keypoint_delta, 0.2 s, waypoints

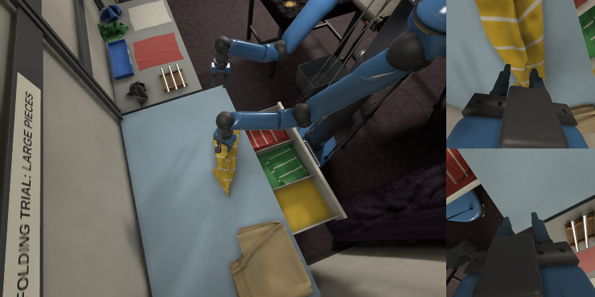R -57 889 770, -13 98 -14, -99 -14 -6, 45. L -29 936 425, -4 100 -5, 87 1 -50, 42. Base. Camera 1826, -4 91 41, 100 4 0

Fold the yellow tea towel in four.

L496499531497500493507502507 B500500500
